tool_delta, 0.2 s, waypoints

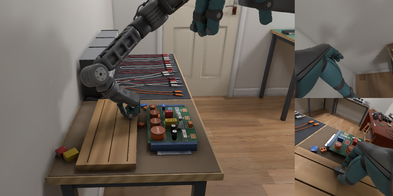R -71 474 798, 0 97 26, 100 0 1, 12, tips 15 28 124, 16 66 126, 6 44 74, -10 40 66. L 118 55 339, 0 100 0, 90 0 43, 96, tips 15 12 123, 21 -106 124, 4 -106 125, -13 -107 122. Base. Camera 514, 0 45 89, 100 1 0

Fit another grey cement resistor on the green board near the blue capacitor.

R499500502500500500499t500500500i500500500m500500499r500500499 L500500500 B500500500
